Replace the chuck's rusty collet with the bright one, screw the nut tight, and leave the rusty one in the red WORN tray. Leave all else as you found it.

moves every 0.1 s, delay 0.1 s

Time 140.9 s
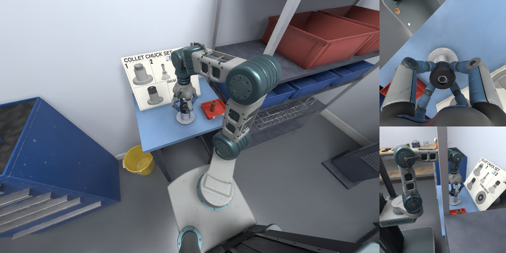C554 R494626373500600500463500593050t500465656i534500657m500534657r465500657e540547319

R500499500500560500500
R500499500500560500500
R500499500500560500500
R500499500500560500500e498500499
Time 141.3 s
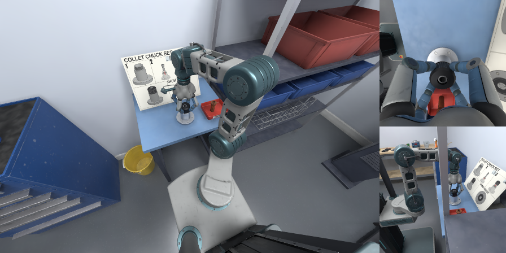C554 R494626373500600500550500587050t500465656i534500657m500534657r465500657e538547318

R500499500500560501500
R500499500500560501500
R500499500500561500500t500523490i466499482m500466482r535499482
R500499500500560500500t500508498i488500496m500487496r513500496
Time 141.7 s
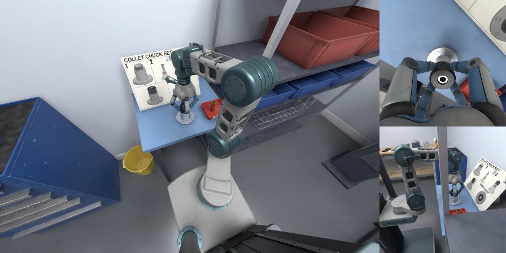C554 R494626373500600500599500515050t500465656i534500657m500534657r465500657e536547317

R500499500500556500500t500499500i501500500m500501500r499500500
R500499500500535500500t500497500i503500500m500503500r497500500
R500500500500509500500t500496500i504500500m500504500r496500500
R500500500500477500500
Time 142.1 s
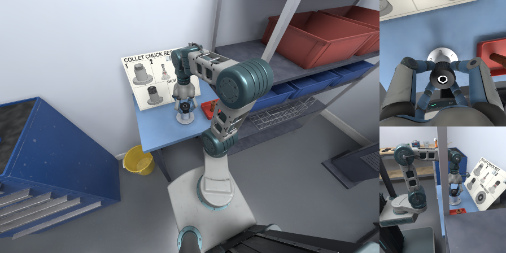C554 R494626373500600500583500444055t500463657i537500657m500537657r463500657e534547315

R500500500500452500500i503500500m500503500r497500500e509500505
R500500500500442500500t500498500i503500500m500503500r497500500
R501500499500440500500
R500500500500439500500t500498500m500502500
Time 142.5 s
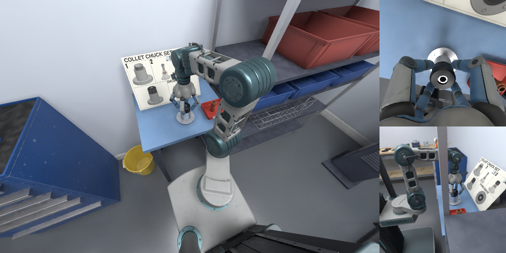C554 R494626373500600500600500497062t500460657i541500657m500541657r459500657e536547316

R500500500500440500500
R500500500500440500500
R500500500500440500500
R500500500499440500500
